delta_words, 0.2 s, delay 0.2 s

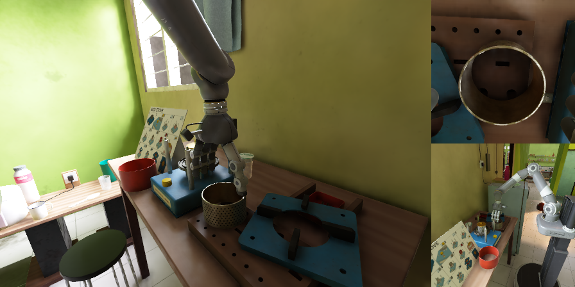R -4 239 489, 0 100 0, -60 0 80, 144, tips 0 -85 176, 30 83 179, 0 83 178, -30 83 178. Base. Camera 400, -2 28 96, 100 7 0

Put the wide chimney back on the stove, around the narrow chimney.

R right 6 down 43 away 5 tipaway 0 close 1t500500500i500500500m500500500r500500500 B500500500
